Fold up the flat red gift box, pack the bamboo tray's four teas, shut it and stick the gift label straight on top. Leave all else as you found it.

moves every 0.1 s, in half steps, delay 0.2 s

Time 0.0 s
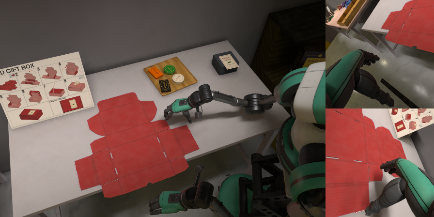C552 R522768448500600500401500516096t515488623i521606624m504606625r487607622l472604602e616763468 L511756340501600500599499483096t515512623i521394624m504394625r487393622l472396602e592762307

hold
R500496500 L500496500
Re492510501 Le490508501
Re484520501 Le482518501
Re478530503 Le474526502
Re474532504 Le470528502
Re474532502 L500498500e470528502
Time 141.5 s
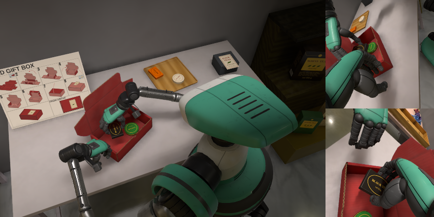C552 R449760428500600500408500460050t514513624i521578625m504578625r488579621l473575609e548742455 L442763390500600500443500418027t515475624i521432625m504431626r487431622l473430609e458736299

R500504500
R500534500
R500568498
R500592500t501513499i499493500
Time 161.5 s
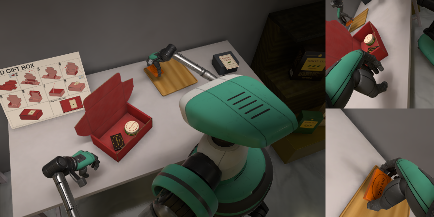C552 R490769530500600502438499578079t515499625i521592625m504593625r487593621l473588609e580738470 L431763376500600501443501418028t515475624i521432625m504431626r487431622l473430609e459732291

R487474389498492498500
R487472389498492498500
R487472389498492500500
R487474389498492500500
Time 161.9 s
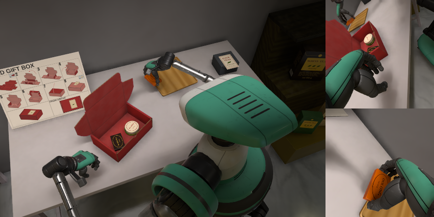C552 R488764508500600502434499575079t515499625i521592625m504593625r487593621l473588609e584741468 L431763376500600500443500418028t515475624i521432625m504431626r487431622l473430609e459732291

R485476389498492498500
R481476389498494498500
R471480392498492500500
R461488396498492500500
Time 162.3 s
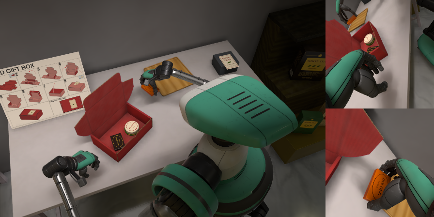C552 R485759486500600501431499572079t515499625i521592625m504593625r487593621l473588609e581744466 L431763376500600500443500418028t515475624i521432625m504431626r487431622l473430609e459732291

R448496401500492500500
R438502406500492500500e430508476
R434504408500492500500e426504473
R432506410498492500500e426502469
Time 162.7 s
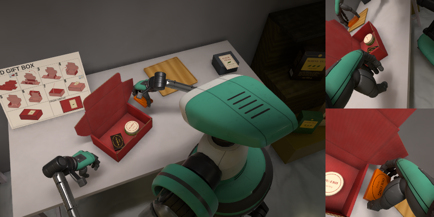C552 R475757465500600501427499568079t515499625i521592625m504593625r487593621l473588609e570747461 L431763376500600500443500418028t515475624i521432625m504431626r487431622l473430609e459732291

R432506410498492500500
R432506410500492500500
R434506410500492500500
R434504412500492500500e434476472
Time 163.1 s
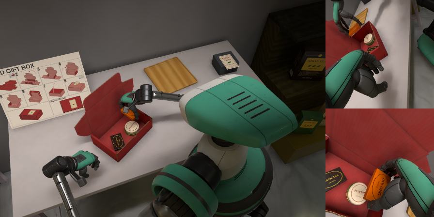C552 R461759447500600501423500564079t515499625i521592625m504593625r487593621l473588609e554747454 L431763376500600500443500418028t515475624i521432625m504431626r487431622l473430609e459732291

R441504422500494502500e442472478
R452502437500494502500e452480475
R473504462e473494480
R491500485
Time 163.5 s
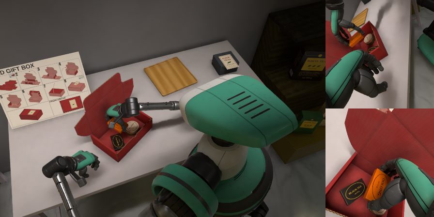C552 R448760431500600501420499560079t515499625i521592625m504593625r487593621l473588609e542743448 L431763376500600500443500418028t515475624i521432625m504431626r487431622l473430609e459732291

L500498500
hold
hold
hold
